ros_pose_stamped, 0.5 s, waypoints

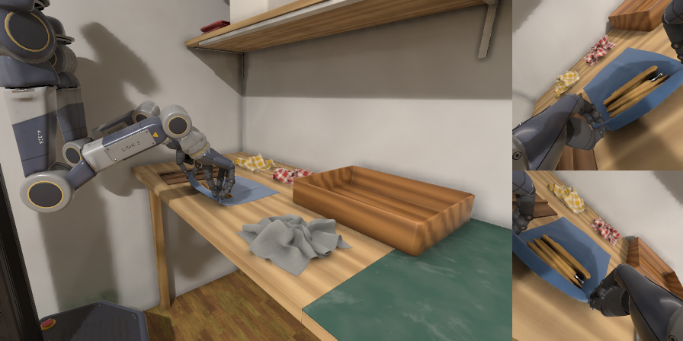R 466 -192 805, 2 0 -100, 98 22 2, 0, tips 14 39 125, 20 50 126, 4 48 126, -13 47 121, -27 49 110. L 436 17 805, 2 0 -100, -100 -7 -2, 0, tips 17 -43 122, 23 -56 125, 6 -53 123, -11 -43 56, -22 -41 51. Base. Camera 226 -893 1070, 44 86 -27, 89 -46 1
right_pose: {position: {x: 0.4658, y: -0.1917, z: 0.8052}, orientation: {x: 0.626, y: 0.780, z: 0.007, w: 0.005}}
right_gripper: {position: 0.0000}
right_thumb: {thumb_x: 0.0141, thumb_y: 0.0393, thumb_z: 0.1255}
right_index: {index_x: 0.0200, index_y: 0.0503, index_z: 0.1256}
right_middle: {middle_x: 0.0038, middle_y: 0.0483, middle_z: 0.1260}
right_ring: {ring_x: -0.0129, ring_y: 0.0474, ring_z: 0.1214}
right_little: {little_x: -0.0271, little_y: 0.0485, little_z: 0.1095}
left_pose: {position: {x: 0.4363, y: 0.0170, z: 0.8047}, orientation: {x: -0.733, y: 0.680, z: -0.007, w: 0.004}}
left_gripper: {position: 0.0000}
left_thumb: {thumb_x: 0.0167, thumb_y: -0.0430, thumb_z: 0.1219}
left_index: {index_x: 0.0230, index_y: -0.0560, index_z: 0.1248}
left_middle: {middle_x: 0.0057, middle_y: -0.0533, middle_z: 0.1234}
left_ring: {ring_x: -0.0105, ring_y: -0.0426, ring_z: 0.0558}
left_little: {little_x: -0.0218, little_y: -0.0414, little_z: 0.0511}
base: {forward: 0.0000, left: 0.0000, turn_left: 0.000}

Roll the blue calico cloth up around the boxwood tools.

right_pose: {position: {x: 0.4774, y: -0.1899, z: 0.8196}, orientation: {x: 0.626, y: 0.780, z: 0.005, w: 0.001}}
right_thumb: {thumb_x: 0.0165, thumb_y: 0.0609, thumb_z: 0.1172}
right_index: {index_x: 0.0195, index_y: 0.0385, index_z: 0.1210}
right_middle: {middle_x: 0.0046, middle_y: 0.0421, middle_z: 0.1226}
right_ring: {ring_x: -0.0129, ring_y: 0.0473, ring_z: 0.1214}
right_little: {little_x: -0.0270, little_y: 0.0485, little_z: 0.1095}
left_pose: {position: {x: 0.4497, y: 0.0192, z: 0.8180}, orientation: {x: -0.733, y: 0.680, z: -0.003, w: 0.001}}
left_gripper: {position: 0.0005}
left_thumb: {thumb_x: 0.0167, thumb_y: -0.0520, thumb_z: 0.1179}
left_index: {index_x: 0.0218, index_y: -0.0492, index_z: 0.1224}
left_middle: {middle_x: 0.0052, middle_y: -0.0490, middle_z: 0.1214}
left_ring: {ring_x: -0.0108, ring_y: -0.0429, ring_z: 0.0554}
left_little: {little_x: -0.0214, little_y: -0.0414, little_z: 0.0512}
